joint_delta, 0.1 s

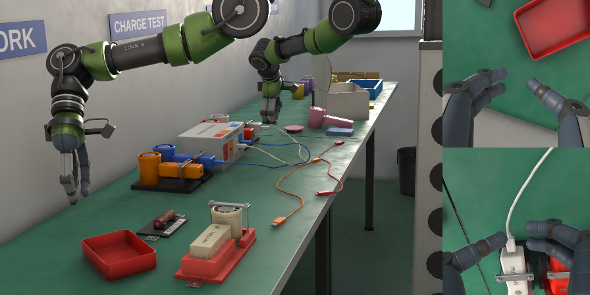R joints 29 0 78 -41 -63 -102, 397 -468 867, 1 -2 -100, 3 100 -2, 20, tips 0 -19 129, 12 18 130, -12 19 130. L joints 14 20 60 -40 -86 -80, 535 409 917, -1 -1 -100, -34 94 0, 24, tips 0 21 146, 12 -20 146, -12 -21 147. Torso joints 835. Base. Camera -116 1325 1263, 35 -90 -24, -94 -35 -5

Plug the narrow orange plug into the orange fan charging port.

R483483527493403594502t500499500i500501500m500500500 L500501498500500501501t500499500i500500501m500500500 B500500500
